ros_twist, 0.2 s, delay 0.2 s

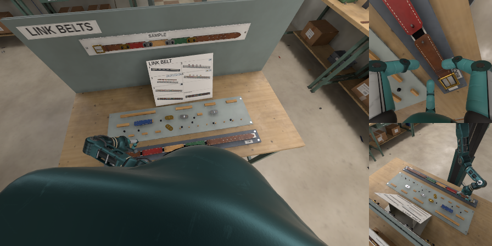R 199 403 39, -1 0 -100, -84 54 1, 51, tips 0 -33 138, 29 17 138, -29 17 138. Base. Head 19 62. Camera 90 22 833, 44 15 -89, 33 -95 0

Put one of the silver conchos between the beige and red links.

twist: {linear: {x: 0.194, y: -0.124, z: 0.001}, angular: {x: 0.00, y: 0.00, z: -0.08}}
gripper: {position: 0.045}
thumb: {thumb_x: 0.000, thumb_y: -0.006, thumb_z: 0.023}
index: {index_x: -0.017, index_y: -0.007, index_z: -0.010}
middle: {middle_x: 0.018, middle_y: -0.007, middle_z: -0.009}
cmd_vel: {linear: {x: 0.000, y: 0.000}, angular: {z: 0.00}}
head: {pan: 0.00, tilt: 0.00}
